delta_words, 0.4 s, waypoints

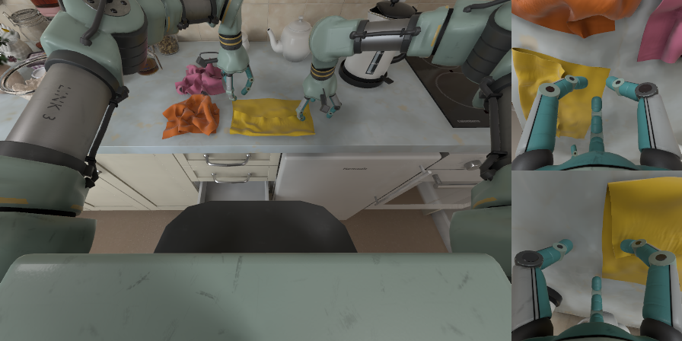R 197 444 487, 17 98 15, -86 7 50, 79, tips 0 -48 147, 41 24 146, -41 24 147. L -66 421 546, 0 100 0, -71 0 71, 32, tips 0 24 147, 21 -12 146, -21 -12 146. Base. Head 0 60. Camera 1384, 0 87 50, 100 0 0

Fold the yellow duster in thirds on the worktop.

R right 24 up 12 away 14 tipaway 0 open 1t500500500i500500500m500500500 L right 0 tipaway 0 close 1t500500500i500500500m499499501 B500500500
